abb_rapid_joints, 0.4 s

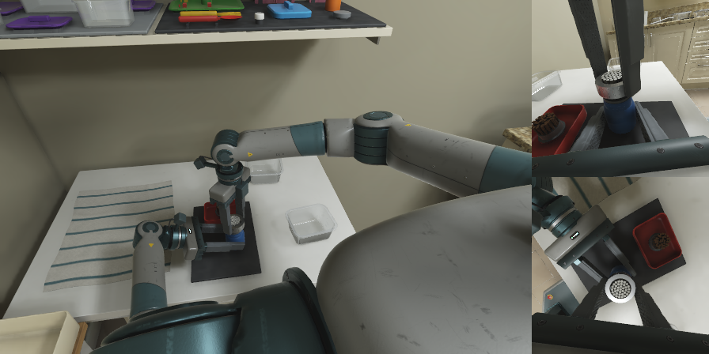R joints 76 -5 -95 66 -101 81 -154, 610 143 106, -1 0 -100, 74 -67 0, 58. L joints 21 15 -2 70 -97 89 -88, 611 138 34, 8 -93 -37, -100 -9 0, 57. Torso joints 764. Camera 10 206 762, 75 -20 -63, -25 -97 1
T_ROB_R: MoveAbsJ [76.3,-5.5,-95.2,66.3,-100.9,81.2,-154.5], vmax, fine, tool0;
T_ROB_R: g_MoveTo 58.2;
T_ROB_L: MoveAbsJ [21.2,15.2,-2.4,70.4,-96.8,88.5,-87.8], vmax, fine, tool0;
T_ROB_L: g_MoveTo 56.7;
Set_torso [763.8];

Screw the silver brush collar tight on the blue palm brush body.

T_ROB_R: MoveAbsJ [74.9,-5.8,-96.1,65.0,-101.9,79.7,-155.1], vmax, fine, tool0;
T_ROB_R: g_MoveTo 48.2;
T_ROB_L: MoveAbsJ [21.2,15.2,-2.4,70.3,-96.8,88.5,-87.9], vmax, fine, tool0;
T_ROB_L: g_MoveTo 46.8;
